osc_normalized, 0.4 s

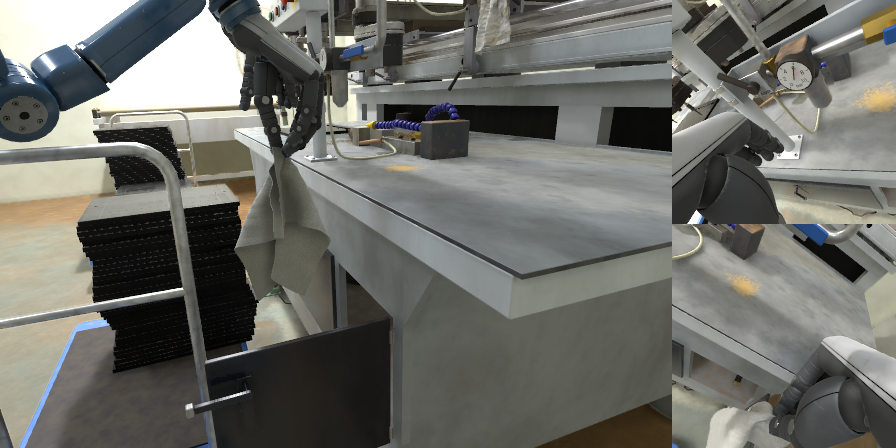R 573 24 903, -9 11 -99, 74 -66 -14, 0, tips 20 56 177, 24 75 179, 6 71 179, -18 70 173, -39 73 155. L 793 257 970, 0 0 -100, -100 0 0, 136, tips 21 15 175, 30 -148 177, 6 -149 178, -18 -150 173, -40 -147 146. Camera 35 -461 978, 78 55 -30, 57 -82 -4

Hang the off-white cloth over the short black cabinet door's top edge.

[0.007, -0.001, -0.110, 0.000, 0.000, 0.000, 1.00, 0.000, 0.000, 0.000, 0.000, 0.000, 0.000, 0.000, 0.000, 0.000, 0.000, 0.000, 0.000, 0.000, 0.000, 0.000, 0.000, 0.000, 0.000, 0.000, 0.000, 0.000, -1.00, 0.000, 0.000, 0.000, 0.000, 0.000, 0.000, 0.000, 0.000, 0.000, 0.000, 0.000, 0.000, 0.000, 0.000, 0.000]
